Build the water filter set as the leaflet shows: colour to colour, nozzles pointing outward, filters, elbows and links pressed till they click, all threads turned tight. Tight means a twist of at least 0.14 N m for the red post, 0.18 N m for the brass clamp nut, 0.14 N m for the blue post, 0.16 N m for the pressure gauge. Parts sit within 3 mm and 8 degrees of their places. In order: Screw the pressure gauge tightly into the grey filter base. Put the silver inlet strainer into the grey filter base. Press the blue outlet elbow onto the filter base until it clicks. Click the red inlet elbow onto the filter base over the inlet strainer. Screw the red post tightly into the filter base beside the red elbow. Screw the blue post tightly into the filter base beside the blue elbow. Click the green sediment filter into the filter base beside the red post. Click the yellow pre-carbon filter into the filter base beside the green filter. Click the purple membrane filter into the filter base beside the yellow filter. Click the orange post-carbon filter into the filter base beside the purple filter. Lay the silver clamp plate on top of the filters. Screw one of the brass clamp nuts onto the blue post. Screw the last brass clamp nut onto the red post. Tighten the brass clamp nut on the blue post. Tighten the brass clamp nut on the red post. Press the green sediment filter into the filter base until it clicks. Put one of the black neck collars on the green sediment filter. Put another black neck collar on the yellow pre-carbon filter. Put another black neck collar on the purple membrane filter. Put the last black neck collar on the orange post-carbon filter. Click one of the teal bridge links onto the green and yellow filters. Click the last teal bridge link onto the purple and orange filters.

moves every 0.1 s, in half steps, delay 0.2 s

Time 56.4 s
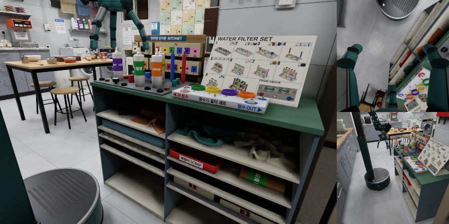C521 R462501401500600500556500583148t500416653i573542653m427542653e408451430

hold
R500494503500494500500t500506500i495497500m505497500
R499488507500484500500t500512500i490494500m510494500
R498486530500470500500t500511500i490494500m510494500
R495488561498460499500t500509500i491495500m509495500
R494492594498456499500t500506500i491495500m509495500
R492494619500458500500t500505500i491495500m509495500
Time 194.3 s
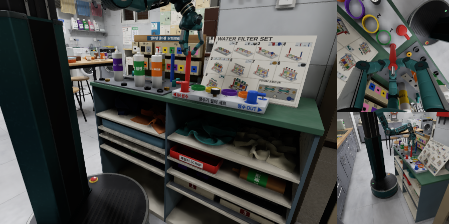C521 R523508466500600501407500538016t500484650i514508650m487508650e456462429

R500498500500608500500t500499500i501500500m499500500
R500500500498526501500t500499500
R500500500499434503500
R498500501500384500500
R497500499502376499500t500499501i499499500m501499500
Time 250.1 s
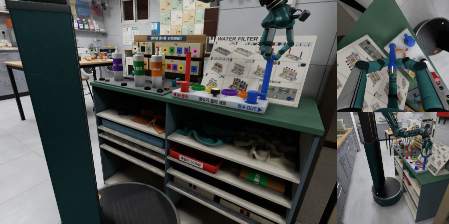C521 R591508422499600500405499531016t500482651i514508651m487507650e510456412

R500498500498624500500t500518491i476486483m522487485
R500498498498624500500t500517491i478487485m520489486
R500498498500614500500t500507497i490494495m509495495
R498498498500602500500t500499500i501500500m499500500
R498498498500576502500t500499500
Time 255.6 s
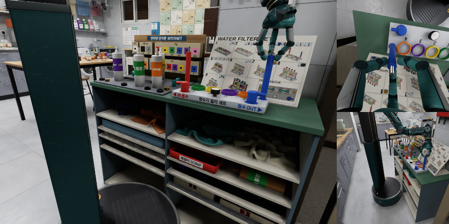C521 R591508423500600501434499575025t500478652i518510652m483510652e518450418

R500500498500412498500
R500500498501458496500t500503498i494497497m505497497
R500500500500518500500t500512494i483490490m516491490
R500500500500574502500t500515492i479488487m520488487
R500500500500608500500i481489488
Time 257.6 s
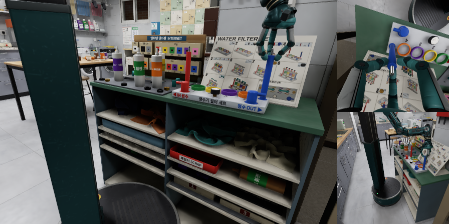C521 R591508422499600501426499567023t500479652i517510651m484509651e516451417

R500500498498434498500t500505498i495497497m505497497
Rt500515494i484491491m515491491
Rt500522489i475486483m524486483
Rt500518491i477487485m522487485
R500498498500512500500
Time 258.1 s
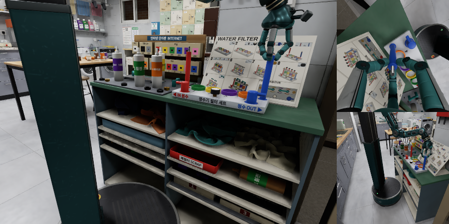C521 R591509422500600500401500511017t500482651i515509651m487507651e509456411

R500498498500552500500t500520490i475486483m524486483
R500498500500594502500t500520489i474485482m525486482
R500500500500616500500
R500498500500622500500
R498498500500624500500
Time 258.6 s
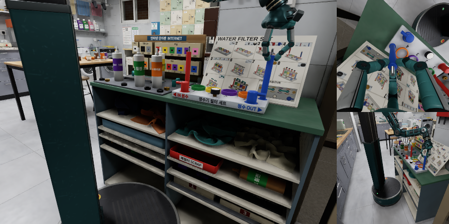C521 R591509422499600500416499554016t500483651i514508651m488507651e511454414

R500498500500622500500t500516492i480489487m519489487
R498498500500612502500t500505498i493496497m507496497
R498498500500600502500t500499500i501500500m499500500
R498498500500564502500t500499500
R498500500500494500500t500499500i501501500m499501500
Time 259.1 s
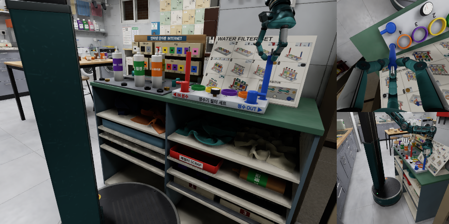C521 R591509422500600501505499600017t500482652i515508652m487508651e528440421

R498500500500434500500t500498499i502501499m499501499
R496500499500400500500
R498500500500384500500i501501500
R498502500500378498500t500501500
R498500498500376498500t500497502i502501502m498501502
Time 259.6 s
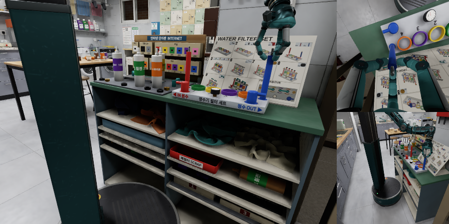C521 R591508422499600501472499596023t500479651i517510651m484509651e526443420

R498500498500378500500t500501502i498499501m501499502
R500500498500382500500t500503501i497498501
R502500498500412498500t500505500i496497500m503498500
R502500498501458496500t500501499i499499499
R500500500500518500500t500509496i487493493m513493493
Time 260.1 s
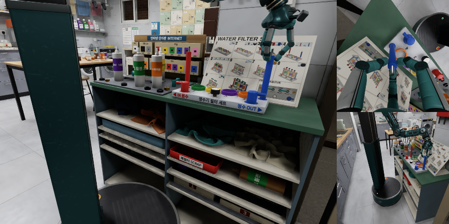C521 R591509422499600500402499521021t500480653i516509653m485509653e511455413

R498500500500574502500t500516492i480488487m521488487
R500500500500608500500t500516492i480488488m521488487
R500500500498620500500t500517491i480488487m521488486
R500498500498624500500t500519490i477487485m523486484
R500498500500626500500t500520490i476486484m525486483
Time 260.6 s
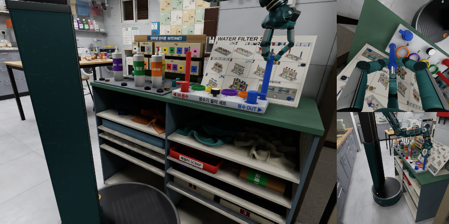C521 R591509422500600501422499562016t500482651i514508651m487508652e512454414

R500498500500618500500t500510495i487493493m513492492
R498498498500604502500t500501500i499500500m499500500
R498498498500592502500t500499500i501500500m498501501
R498498498500556502500i501501500m498501500
R498500500500508500500t500498499i502501499m499501499
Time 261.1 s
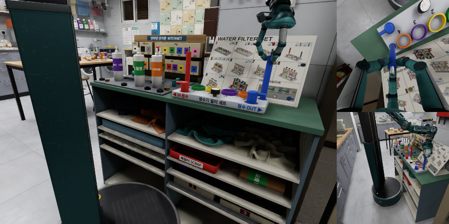C521 R591509422500600501512499599018t500481652i515508652m486508652e529439421

R498500500500478500500t500498499i502501499m498501499
R498500500500468500500t500498500i502501500
R500500500500468500500t500500501
R500500500500468500500i502501500m497502500
R500500500500468500500t500499500i502501500
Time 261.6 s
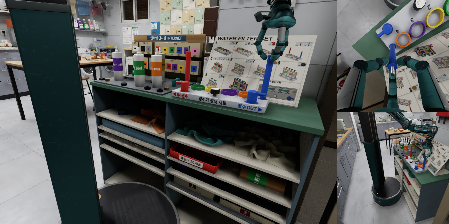C521 R591508422500600500512500599024t500478652i517510652m483510652e532436421

R500500502500464500500
R500502502500436500500i501501501m499501501
R500502502500402500500
R498500500500382498500
R498498498500376498500t500501501i499499500m502499500
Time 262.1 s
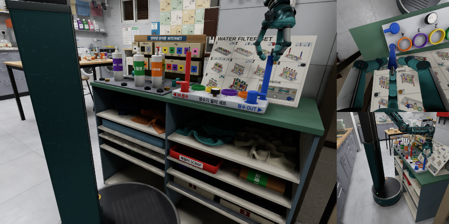C521 R591509422499600500468499595029t500477652i520511652m480511652e525444420

R498500498500378500500t500504501i496498500m505497500
R501500496500384500500
R502500498500420498500t500505500i496498500m505497500
R500500498500468498500t500503499i498499499m503498499
R498502500500530500500t500511495i487493493m513493493
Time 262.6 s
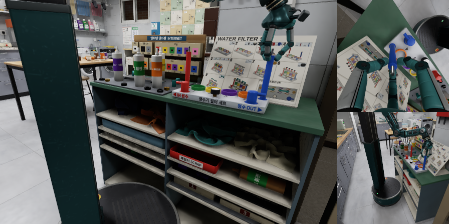C521 R591508422499600500402499518022t500481653i517510653m484509653e510455412

R498502500500584502500t500518490i478487486m522487485
R500500502500614500500t500515492i482490490m518490489
R500498500500622500500t500517491i482489489m518489488
R498498498500624500500t500519490i477487486m520488487
R498498498498624502500i478487486
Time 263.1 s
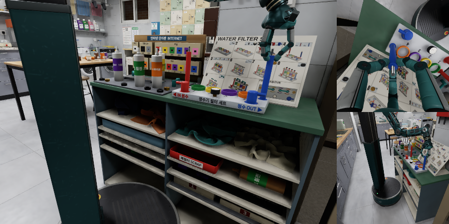C521 R591509422500600501424499565016t500482652i515508651m488507651e513453415

R498498498498600502500t500509496i490494495m509495495
R496498497498564502500t500499500i501500500m499500500
R496498499500540500500i501501500m499500500
R498500500500530500500t500498500i502501500m500500499
R500500500500530500500t500498500i502501500m500500499
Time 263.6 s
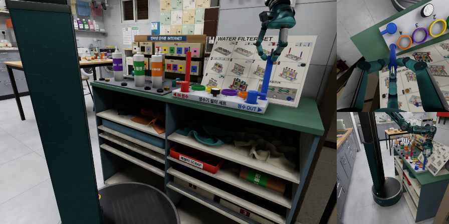C521 R591509422500600500498500600019t500481652i515509652m485508652e528441421

R500500500500530500500t500497500i503502500m499501499
R500500500500530500500
R500500500502528500500
R500498500502506500500
R502498500500460500500
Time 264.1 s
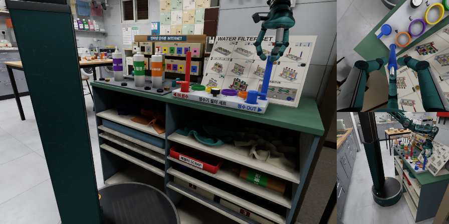C521 R591509422500600500525500597025t500478653i518511652m483510651e533434422

R500500500500420500500m498501500
R498500500500396500500i501501501m498501501
R498500500500384500500t500499500m497502501
R498500500500378500500
R498500500500376500500t500502500i499499500m500500501
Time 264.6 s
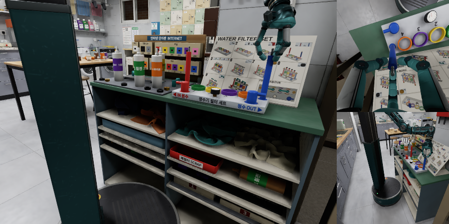C521 R591509422500600501470499595027t500477653i519511652m482511652e525443420

R498500498500378498500t500505500i495497500m503498501
R500500498500382498500t500505500
R502500498500416498500t500505500i496497500m505497500
R502500498500462498500t500504498i496497497m505497497
R500500500t500512494i485491491m515491491
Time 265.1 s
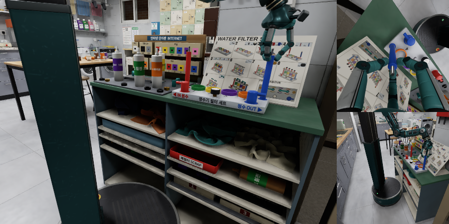C521 R591508422500600500402500519022t500481653i516509653m483510653e510455412

Rt500514492i482490488m517490489
R500498500500502500500t500514492i481489488m517490489
R498498500500534500500
R498498502500580502500t500513493
R498498502500610502500t500515493i481489488m518490489
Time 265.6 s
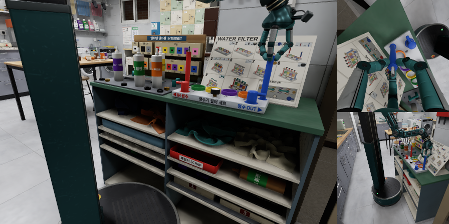C521 R591509422500600500401500514016t500483651i514508651m486508651e509456411

R500498502498622500500t500518491i479488486m520489487
R500498500498606500500t500520489i476486483m522487485
R500498498498574500500t500522488i475486483m523487485
R500498498500550500500
R498500498500488500500
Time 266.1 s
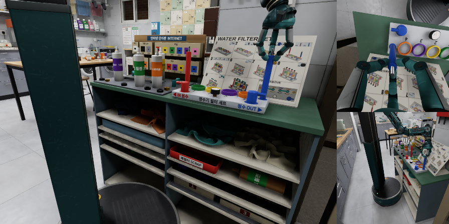C521 R591509422500600500449500586016t500482652i514508651m487507650e518450418

R498500500
hold
hold
hold
R498498500500520500500
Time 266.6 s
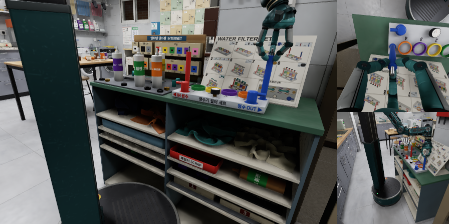C521 R591509422500600500448500586016t500483652i514508651m487508651e519449418

R498498498500542500500t500520489i477486484m521488486
R500498498500552502500
R498498500500554502500t500519489i478486484
R498498498500556500500i478486485m520488486
R498498498500552500500t500519490i479487486m520488487
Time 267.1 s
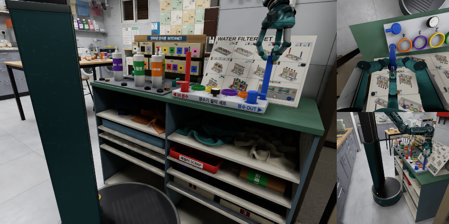C521 R591509422500600500474500597016t500483652i514508651m487508651e523445419

R498498500500534500500
R500498500
hold
hold
R500498498500516500500
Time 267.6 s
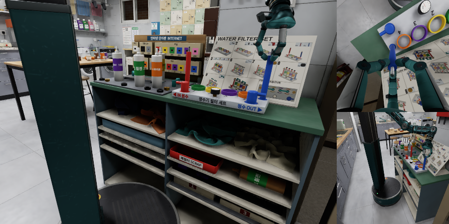C521 R591509422500600500503500600016t500483651i513508651m486508651e529439421

R500498498500530500500
R500498498500536502500
R500498498500534502500
R500498500500524500500
hold
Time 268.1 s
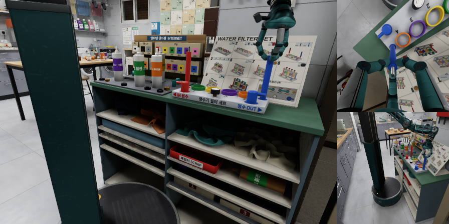C521 R591509422499600500521500598016t500484651i513508651m485508651e533435421

hold
Rt500513493i485490490m517490490
Rt500504498i495497497m506496497
Rt500499500i501500500m499500500
R500500500500496500500t500499500
R500500500500468500500t500499500i501501500m499501500
R500500500500436500500t500501500i498499500m503498499
R498500500500420500500t500509496i488493494m512493494
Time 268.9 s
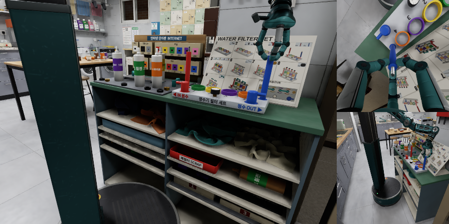C521 R591508422500600500527500596020t500482652i515509651m484509652e535432422

R498500500500422500500t500516492i480488488m520488488
R498500500500448500500t500518491i478487486m522488486
Rt500515492i481489488m519489488
R500500500t500517491i480488487m521488487
R500500500500502500500t500518491i479488486m522487486
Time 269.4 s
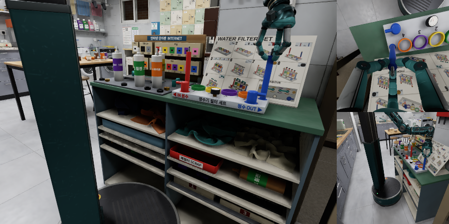C521 R591508422499600500470500595016t500483651i513508651m486508651e523445420

R500500500500516500500
R500500500500532500500
R500500500500540500500
R500500498500538500500
R500500498500524500500
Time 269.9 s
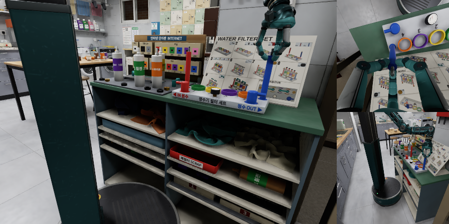C521 R591509422500600500480500598016t500483651i513508651m486508651e525443420

hold
hold
R500500500
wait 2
R500502500
hold
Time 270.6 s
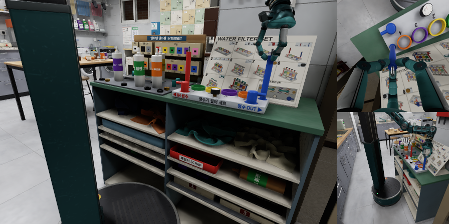C521 R591509422500600500497500600016t500483651i513508651m486508651e528440421

hold
R500502500500520500500
R500502500500536500500
R500502498500544500500
R498502498500540500500
R498502500500528502500
hold
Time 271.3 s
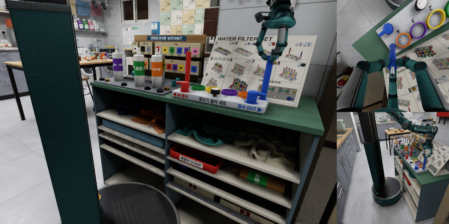C521 R591509422500600500516500599016t500483651i514508651m486508651e532436421

hold
hold
R500500500500500500500
hold
hold
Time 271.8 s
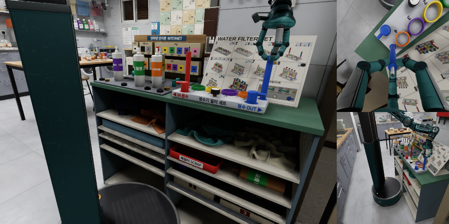C521 R591509422500600500527500596016t500483651i514508651m486508651e535431422

hold
Rt500511494i487492492m513492492
R500502500t500502499i498499499m502498499
Rt500499500i501500500m499500500
Rt500499500i501501500
R500502500500502500500t500498500i501501500m499501500
Rt500498500i502501500m498501500
Rt500498500
